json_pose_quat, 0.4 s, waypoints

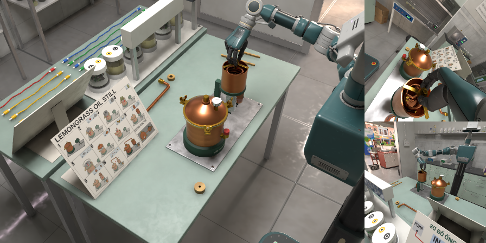R 568 -302 296, 0 2 -100, 12 99 2, 18, tips 15 29 124, 23 61 125, 6 63 125, -10 43 56, -22 42 51. Base. Camera -18 828 1250, 42 -54 -73, -80 -61 -1
{"arm": {"position": [0.568, -0.302, 0.296], "rotation": [0.000, 0.058, 0.998, 0.010], "gripper": 0.018, "thumb": [0.015, 0.029, 0.124], "index": [0.023, 0.061, 0.125], "middle": [0.006, 0.063, 0.125], "ring": [-0.010, 0.043, 0.056], "little": [-0.022, 0.042, 0.051]}, "base": [0.000, 0.000, 0.000]}

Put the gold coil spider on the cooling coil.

{"arm": {"position": [0.568, -0.302, 0.280], "rotation": [-0.002, 0.063, 0.998, 0.006], "gripper": 0.003, "thumb": [0.016, 0.041, 0.121], "index": [0.023, 0.056, 0.124], "middle": [0.006, 0.056, 0.122], "little": [-0.021, 0.041, 0.051]}}
